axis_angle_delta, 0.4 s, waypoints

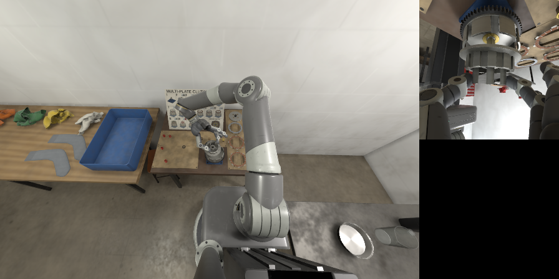R 446 154 149, -48 -57 -66, 74 -68 5, 54, tips 0 -40 175, 30 96 176, 0 38 178, -30 94 176. Camera 11 159 875, 55 1 -84, 3 -100 0

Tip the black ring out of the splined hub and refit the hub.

position: -0.3 -1.2 -1.2; rotation: -0.05 1.00 -0.05 3.4; gripper: 4.0; thumb: 0.0 2.4 -0.6; index: 0.0 0.0 0.0; middle: 0.0 -3.6 -1.1; ring: 0.0 0.0 0.0
